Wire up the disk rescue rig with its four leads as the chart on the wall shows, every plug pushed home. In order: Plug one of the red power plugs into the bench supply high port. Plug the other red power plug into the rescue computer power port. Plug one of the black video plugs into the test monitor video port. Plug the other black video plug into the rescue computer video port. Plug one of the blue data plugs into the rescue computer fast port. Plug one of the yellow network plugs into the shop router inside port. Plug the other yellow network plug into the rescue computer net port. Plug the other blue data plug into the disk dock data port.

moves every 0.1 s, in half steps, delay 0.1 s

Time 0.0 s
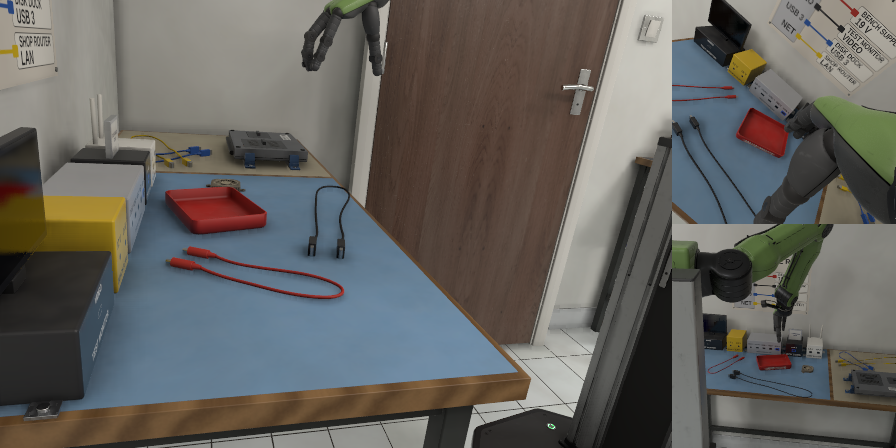C519 R503502463500600500410500457096t515488623i521606624m504606625r487607622e544390504

hold
Rm500498500
Ri498500500m500481499r500489501
Ri496500500m500456485r500458494
Ri495500500m502445462r502436467
Rm502458456r503449447
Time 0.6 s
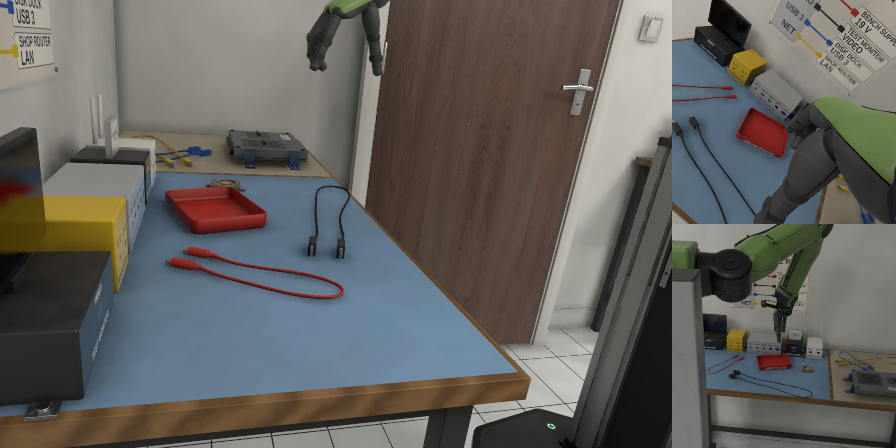C519 R503502463500600500410500457081t515488623i517606624m504562610r488563614e544390504

Ri498500500m502482468r502477457
Rr501496479
Rm500499494r500499493
Rt500501500i500499500m500500496r500500495
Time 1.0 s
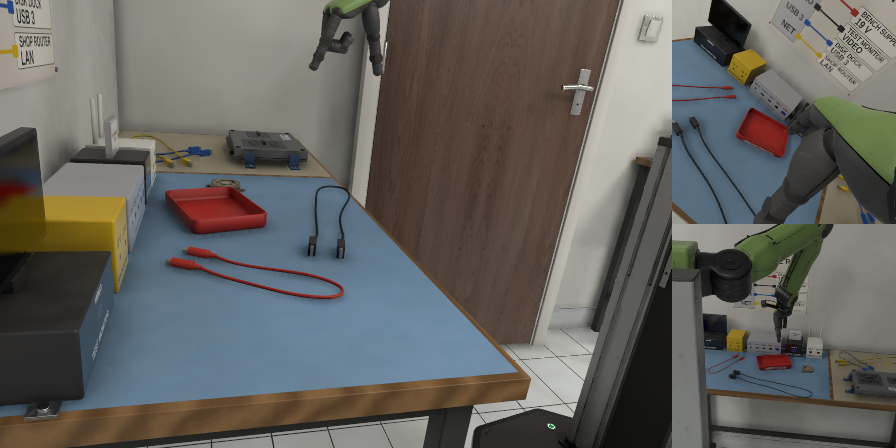C519 R503502463500600500410500457072t515488623i516605624m506544578r490540571e544390504

R504502508496506500500t500509501i500491501r500501496
R513506521488518499500t500513501i500488501
R522510537480530497500t500514499i499485495
R528514547474538497500t500512493i500486489
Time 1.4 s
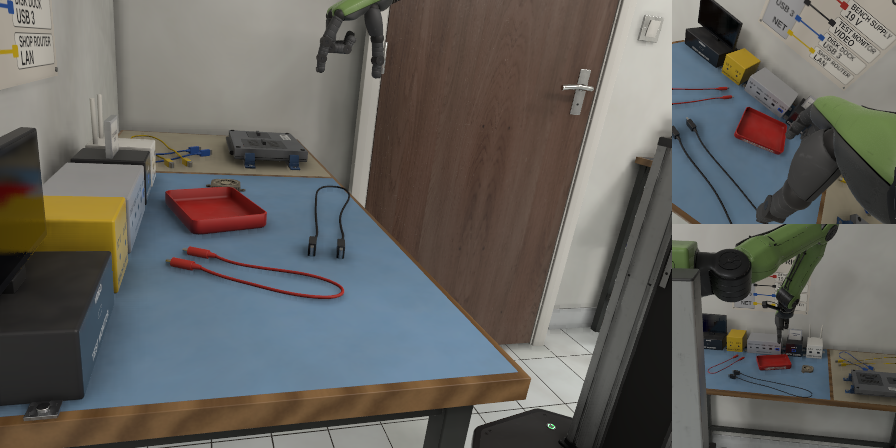C519 R505503466500600494407498465056t515498624i516594625m506544575r490540566e545391509

R530518549472542497500t500513486i501486483
R530520547472544497500t500511485i501489488
R528520543474546499500t501512489i501490494
R528520541474546499500t502512494i501490498
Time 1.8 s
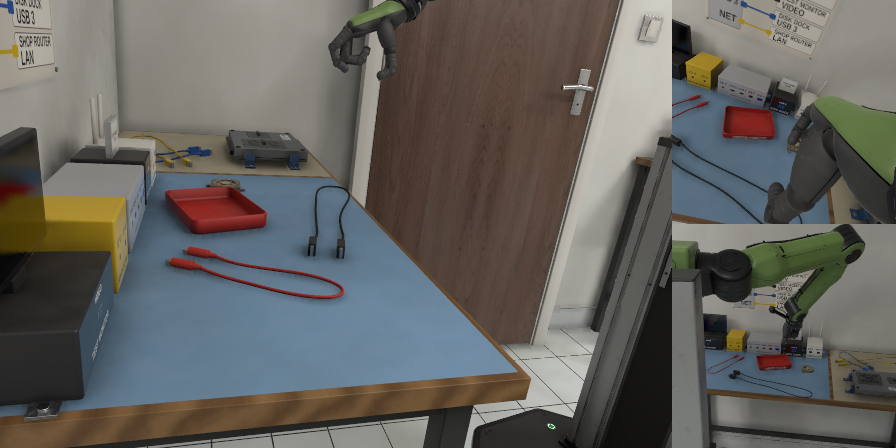C519 R511507475497597474400495496031t516514610i516576608m506544575r490540566e555403529

R526522539474546499500i500494500
R526522539474546499500t500503499i500495500
R526524537476546499500i500497500
R526524535478548499500
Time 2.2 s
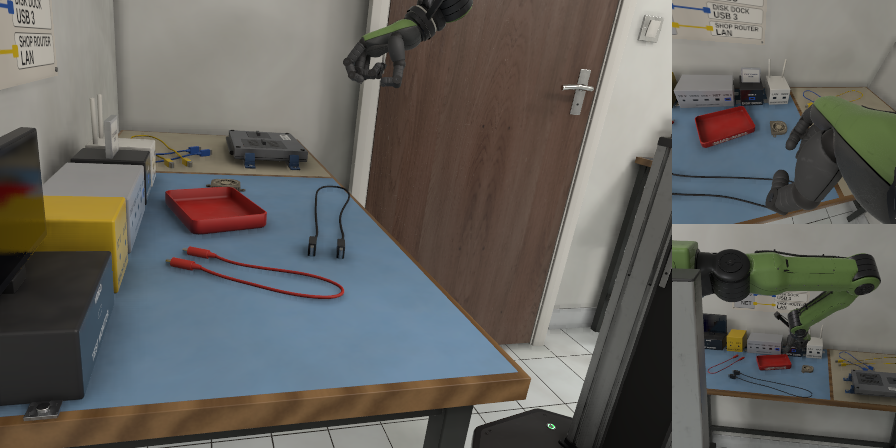C519 R517512484484589458406499534017t517524606i517568608m506544575r490540566e574424548

R526526533480548499500t500503500
R524528531480548499500t501504500
R521526527482542499500t501500500i500499500
R517520519488532499500t501503499i501495498m500500498r500500499
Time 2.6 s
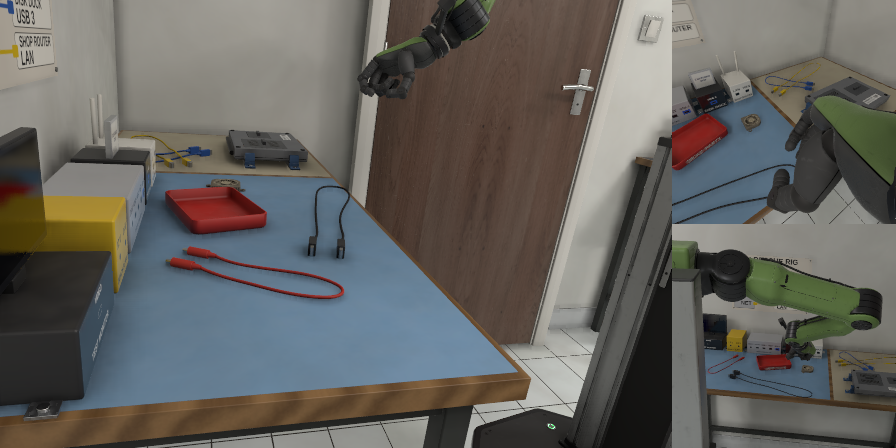C519 R521516490470583453421506561014t517526606i517567608m506544574r490540566e587438552

R510514509492520498500t500502500i500499500m500499500r500500499
R504506502t500503499i501497499m500500499
R500500500500502500500t500500501i500502501m500500501r500500501
R500500500r500500501
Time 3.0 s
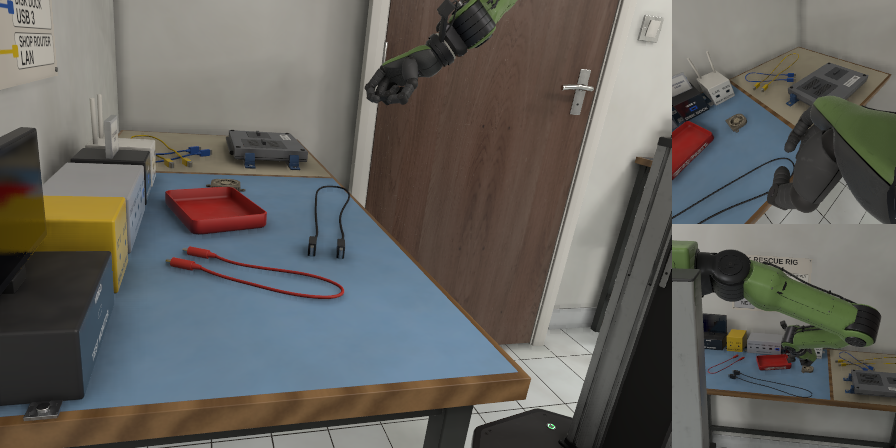C519 R523519492465581453429510570011t517528606i518564607m506543573r490540565e595447552

hold
hold
B501500503
B505500512
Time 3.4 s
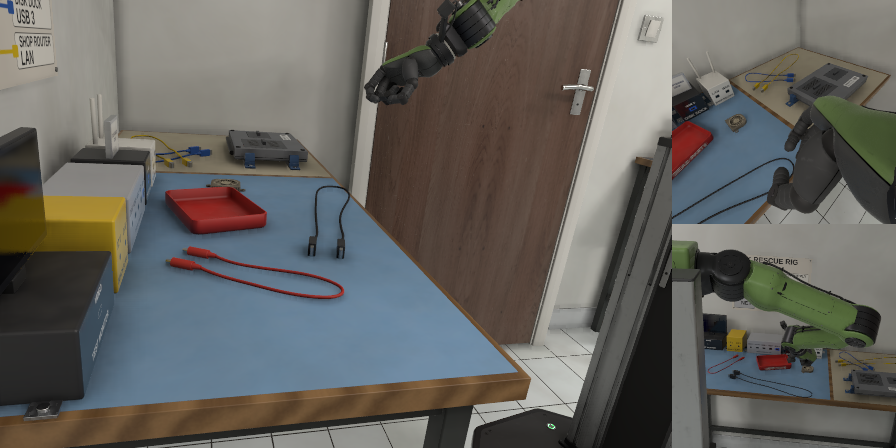C519 R522519491465581453429510570012t517527607i518566608m506543574r490540566e594447552

B510500525
B515501537
B520501548
R498500496 B524501557
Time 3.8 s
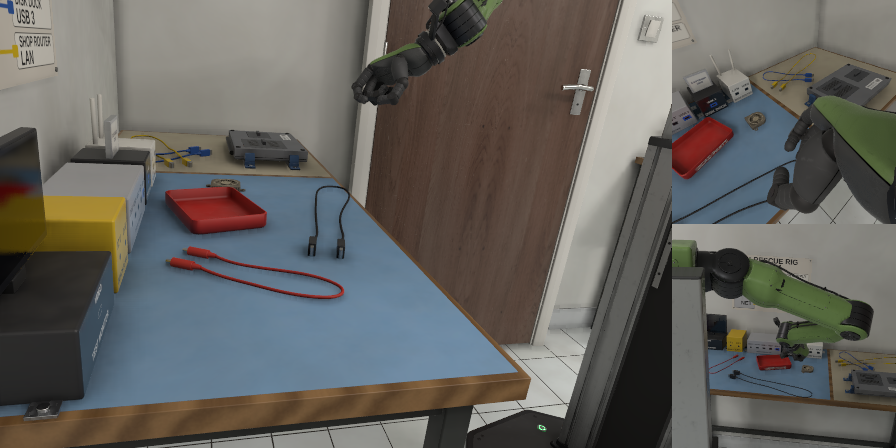C519 R515519479469581451424510564012t517527607i518566608m506543574r490540566e585447546

R500500496 B527502565
B529502572
B531502576
B533502578
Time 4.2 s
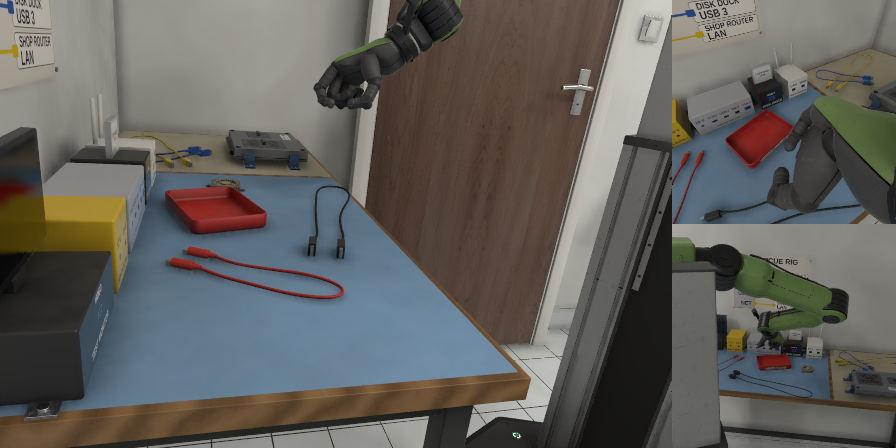C519 R501519445479581445413510548012t517527607i518566608m506543574r490540566e557448526

B533502579
B532502578
B531502575
R503498499 B529502570
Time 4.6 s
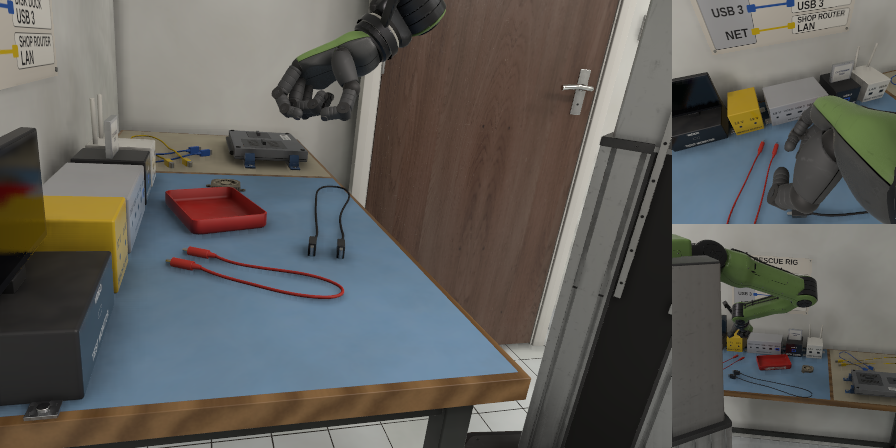C519 R492519403492581442404510526012t517527607i518566608m506543574r490540566e529448495

B526502563
B522502553
B518501543
R500498503 B513501531
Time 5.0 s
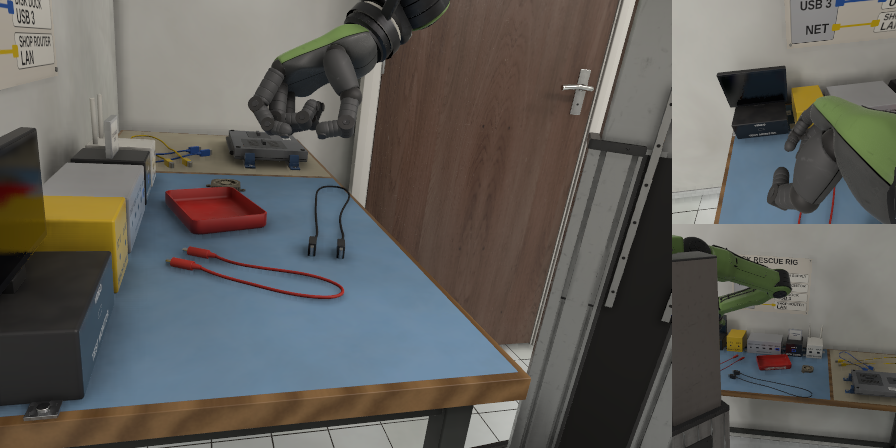C519 R493519369503581442401510509012t517527607i518566608m506543574r490540566e512448465

B509501520
B504501509
R500500503
hold
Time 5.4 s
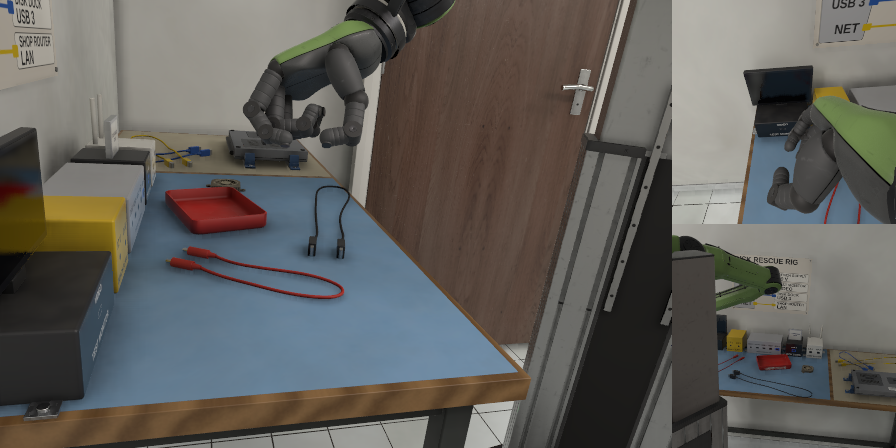C519 R494519360506581442401510504012t517527607i518566608m506543574r490540566e507447454

hold
hold
hold
R500504500e500504500 B500500500
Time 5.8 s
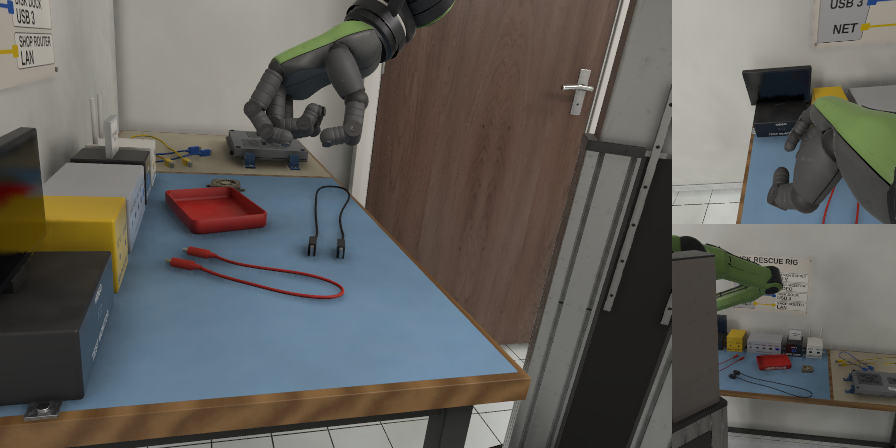C519 R494519361506581442401510504012t517527607i518566608m506543574r490540566e507447454

R502518501e500518500
R500532500e500534500
R500540500e498538499
R500534500e497532497
